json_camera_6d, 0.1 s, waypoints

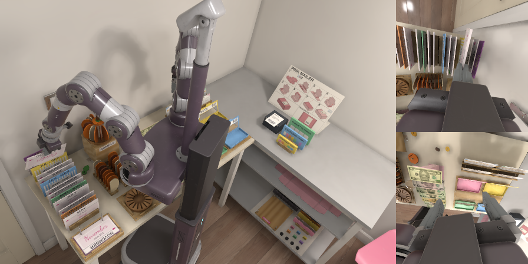R -103 -246 1711, -13 69 71, 43 -60 67, 94. L -646 83 1362, -45 54 71, -60 -77 20, 3. Base. Camera 1434, 13 -69 -71
{"right": {"position": [-0.103, -0.246, 1.711], "rotation": [-0.891, -0.397, 0.219, 0.433, -0.602, 0.671], "gripper": 0.094}, "left": {"position": [-0.646, 0.083, 1.362], "rotation": [-0.659, 0.337, -0.672, -0.601, -0.773, 0.202], "gripper": 0.003}, "base": [0.000, 0.000, 0.000]}

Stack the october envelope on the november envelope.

{"right": {"position": [-0.103, -0.245, 1.712], "rotation": [-0.888, -0.401, 0.226, 0.441, -0.602, 0.665], "gripper": 0.094}, "left": {"position": [-0.624, 0.117, 1.330], "rotation": [-0.567, 0.249, -0.786, -0.459, -0.887, 0.050], "gripper": 0.000}, "base": [0.000, 0.000, 0.000]}
